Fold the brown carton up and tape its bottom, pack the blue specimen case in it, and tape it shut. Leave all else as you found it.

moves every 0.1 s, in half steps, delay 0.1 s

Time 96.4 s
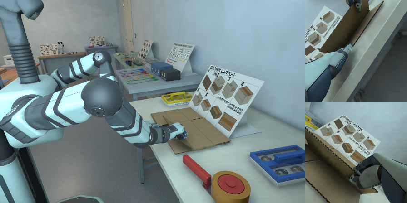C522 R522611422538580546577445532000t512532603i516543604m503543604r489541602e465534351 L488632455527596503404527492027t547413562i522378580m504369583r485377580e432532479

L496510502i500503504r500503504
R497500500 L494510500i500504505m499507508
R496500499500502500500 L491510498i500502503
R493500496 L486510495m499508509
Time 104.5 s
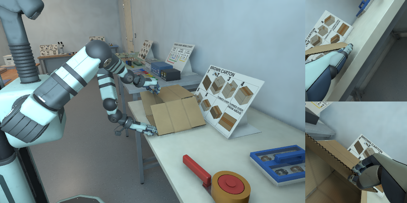C522 R497580490527589538588461528000t513532604i518543604m503544605r490544602e450517405 L483632452528596503404529493025t547413562i522380582m504371586r485379583e433531476

Lr500502502
Lr500502502
hold
Rm501492496r500494496 Li500501500r499500500
Li500500499
Li500501500
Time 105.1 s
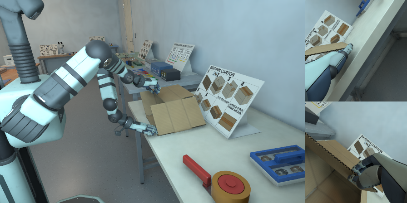C522 R497580490527589538588462528000t513532603i518543604m503544605r489544601e450517405 L483632452528596503404529493025t547413562i522380582m504371586r485378582e433531476

Rr501495498
Li500500499r500500499
Li501499498
Li501499498m500515513r501501500
Li501500498
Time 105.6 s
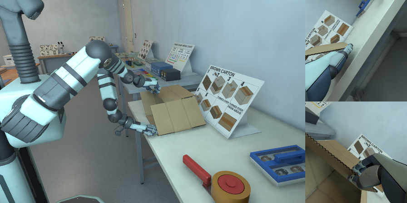C522 R497580490527589538588462528000t513532603i518543604m503544605r489544601e450517405 L483632452528596502404528493025t547413562i523380582m504371586r485378581e433531476

Li500500497r500500501
Li500499497r500500501
Li500499496
Li500500497
Ri499490495m501491495 Lm500516515
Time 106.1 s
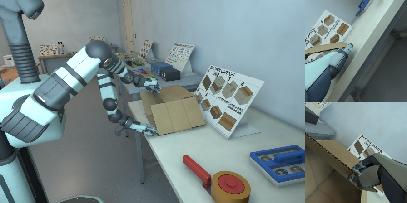C522 R497580490527589538588462528000t513532603i518543604m503544605r489544601e450517405 L482632452528596502404528493025t547413562i522379580m504370585r485378581e433531476

hold
L493514499i501498499m500517515
Ri498491496m499491495 Li501498500
Li501499501r500502502
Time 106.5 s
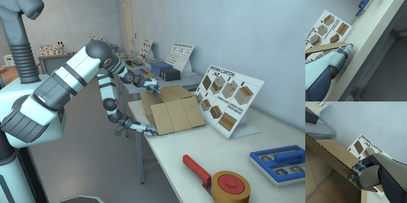C522 R497581490527589538588462528000t513532604i519542604m505544604r489544601e450517405 L482633452528596503404528493025t547413562i522380578m504370584r485377581e433532476

Lm500518516
Li500501501
Li500501501m499518516r500502502
Li500500501
Li500500501r500502503
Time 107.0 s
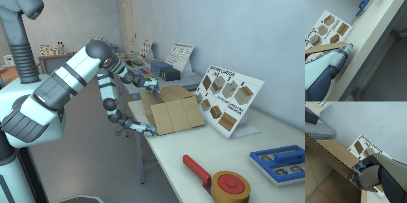C522 R497580490527589538588462528000t513532604i519543604m503544605r489544601e450517405 L482632452528596503404528493025t547413562i523379580m504370585r485378581e433532476

Li500501502
Li500500501
Li500501502m500519516
Lr501503503
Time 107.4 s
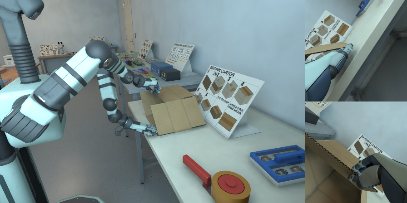C522 R496580490527589538588462528000t513532604i519543604m503544605r489544601e450517405 L482632452528596503404528493025t547413562i523379580m504371585r485378582e433532476

hold
L493514499498500511500
Lr500502501
R500498497 L491516498i500501501
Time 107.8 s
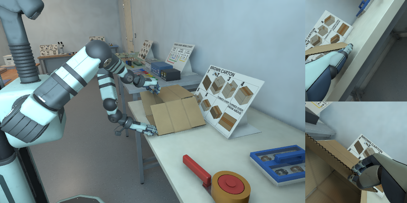C522 R496580490527589538588462528000t513532604i519543604m503544605r489544601e450517405 L483632452528596502404529493025t547413562i523379581m504371586r485379582e432531477

R502488486501500498500
R507476468502500494500 L491514498m499518516r500501501
R511466445504500490500t507526486i498490495 Li500500499r500500501
R515462425503502487500
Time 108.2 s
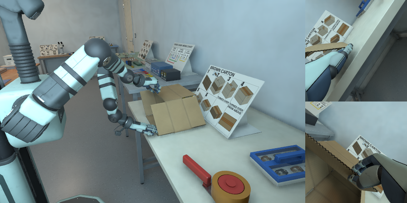C522 R497578487529588539587459528000t513532603i519543604m503544604r489544601e450515402 L483632452528596502404528494025t547413562i523379581m504371586r485379582e432531477

R518468420503502487500 Li500501500r500501502
R519476421503500487500 Li500501501m499518515
R518486431504500490500 Li500500501m500519516r500502502
R519492439502502494500 Li500499499m500518515
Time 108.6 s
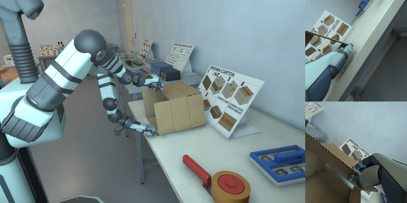C522 R501570471538582542582449527000t513532603i519543604m503544604r489544601e451508387 L482632452528596502404528494025t547413562i523380581m503371585r485378582e432531477

R514496454 Li500500501m500519515
R508496470501500498500
R503498484
Li500500499m500519516r501501502
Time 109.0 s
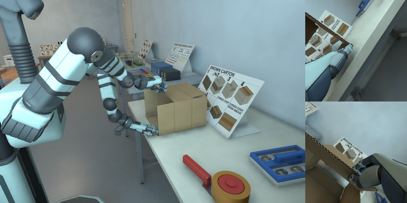C522 R504569460541580543580445526000t513532603i519542604m503544604r489544601e452507377 L483632452528596502404528493025t547413562i523379581m503371585r485379582e432531477

Li500500499
Li500501500
Rt505520491i498492496m501493496r501497499 Li500500499
Rt502507498i499497499m500498499r500499500
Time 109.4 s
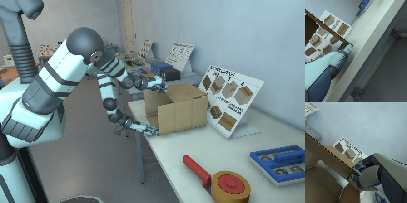C522 R504569460541580543580445526000t513532603i518543604m503544604r489544601e452507376 L483632452528596502404528493024t547413562i523380582m503372586r485378582e432531477

Rt500499500i501500500m500501500r500501500 Lr500501501
Ri501501500 Li500499498
Rm500501500r500501500 Li500499498r500501500
Rt501500499i500501500m500501500r500501500 Li500499498m501518516
Rt501498499i500503500m500503500r500503500 Li500499497
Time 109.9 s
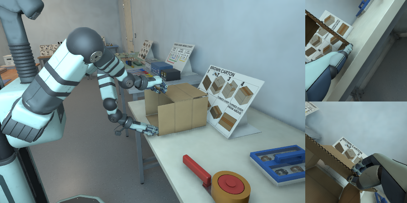C522 R504569460541580543580445526003t513529604i519544604m503545604r489545601e452507376 L483632452528596502404528493024t547413562i522380582m503372586r485378582e432531477

Rt500494500i500508500m500508500r500507500 Li500499497
Rt500489501i500512501m500512501r500512500 Li500499497m501518515r501502502
Rt499488501i499514501m500512501r501510500 Li500499496
R500500500t499488501i499514501m500513501r501512501 Li500498495
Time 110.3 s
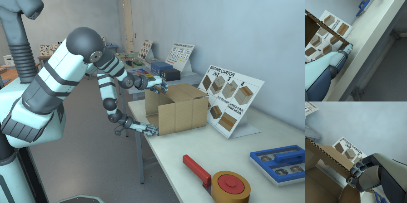C522 R504569460541580543580445526015t513524604i519551604m503552605r489551601e452507376 L482632452528596502404528493025t547413562i522379582m504371586r485379582e432531477

Rt500493500i499510500m500509500r500511501 Li500498496r500502502
Li500501501
Rt500499500r500504500 Li500500502m500518515
Rm500501500 Li500501503
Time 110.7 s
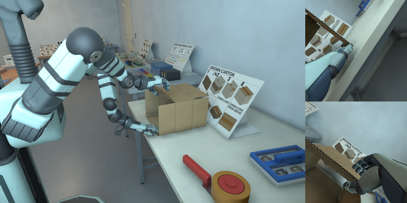C522 R504569460541580543580445526039t513513604i518565605m503565605r489565602e452507376 L482632452528596502404528493026t547413562i523378578m504371586r486379582e432531477

Li500501502
hold
Lr500502503
L493514499
L490506502498502511500r499502503
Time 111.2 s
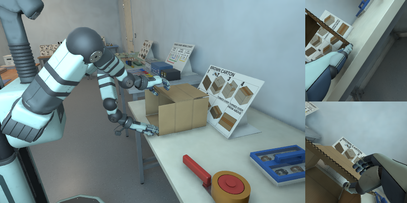C522 R504569460541580543580445526040t513513605i518565605m503565605r490566602e452507376 L483632452528596502404528493025t547413562i522379581m504371586r486379582e432531477

L488496505498504511500r499501501
L477482511498506511500m500517514
R493496499 L460470518498508511500m500515512r500499499
R483488495 L438464525499508507500m499513510r500498498
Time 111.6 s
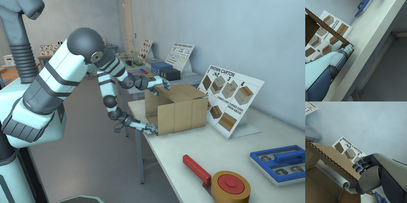C522 R505569460541580543580446526040t513513605i518565605m503565605r490566602e452507376 L481630453525597501403525496022t547413562i522379581m504376591r485380584e431527479

R473480492 L424462529503506503500m499509506
R460474488498500499500 L440460532511512496500m499496497
R451470483497500497500e474478490 L463462536521520492500m500488491
R451478480491496492500e475480486 L483468541526526488500m500487490
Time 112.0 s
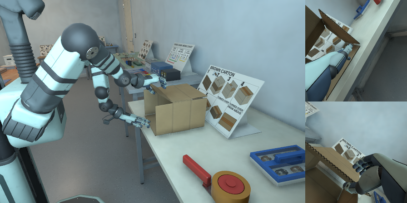C522 R499565458541580543580445526040t513513605i518565605m503566605r490566602e448504374 L468622459524597503403524503016t547413562i522379581m503388600r485378582e424517485

R456492477483488485500 L497470543532530485500m500491493
R463506475474480478500 L504470544533534484500m500493493
R467518474468476472500 L505470542533534484500
R468524472467474468500 L508468545533534484500e451514598
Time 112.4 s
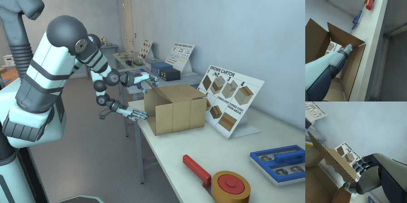C522 R490563453546580538571441539040t513513605i518565605m503566605r490566602e444500370 L467615469536592518409530530024t547413562i522379581m503374589r485378582e416513498

R470526471465472467500 L508468545533534484500e448520593
R479528476465470467500 L508468545534534482500e445526587
R489530482467472471500 L504468544533534481500e445526571
R499532489467474471500 L503468545534534479500e443520562
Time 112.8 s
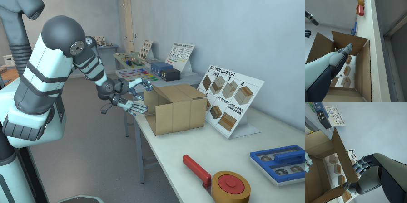C522 R485569448559575528545440566040t513513605i518565605m503566605r490566602e445502364 L469608480552581529424528558025t547413562i522379581m503371586r485378582e405517518

R502534494468474469500 L501468544536534481500e442516550
R501534496470472471500 L501470544534534482500e444510539
R500534494470474471500 L503470545534534482500
R498534493471474469500 L504470546534534482500
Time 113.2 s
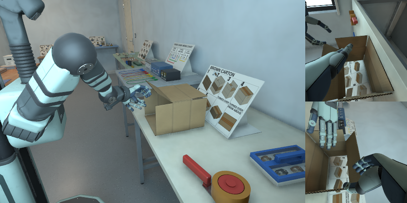C522 R486576446570567523519452585040t513513605i518565605m503566605r490566602e453512355 L470601490569565532445519581025t547413562i522379581m503371586r485378582e392520529

R498534493471474469500 L504472546533532484500
R501534493471474469500 L504478538528526487500
R504534495470474471500 L503482527519518490500
R507536495470474471500 L501490514510510495500
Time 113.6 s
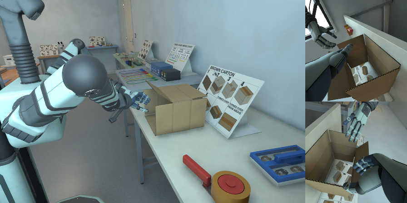C522 R486583444580556522494471595040t513513605i518565605m503566605r490566602e459522349 L471595499583549527467503594025t547413562i522379581m503371586r485378582e382519532

R507534495473476471500 L500496503504502498500
R505528494476480476500
R504520495483486483500
R500510497492492491500
